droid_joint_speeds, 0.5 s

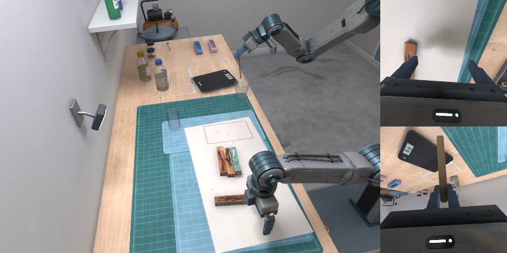R joints 15 39 124 13 -103 46, 552 -469 1132, 55 -41 -72, 60 80 0, 15. L joints 45 0 64 0 -108 0, 725 240 976, 0 0 -100, 0 100 0, 110. Torso joints 868. Camera 960 630 1714, -10 -75 -66, -98 20 -7

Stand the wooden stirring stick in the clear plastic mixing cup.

[-0.20, -0.10, -0.16, -0.15, 0.32, -0.01, 1.00, 0.00, 0.00, 0.00, 0.00, 0.00, 0.00, 0.00, 0.000]
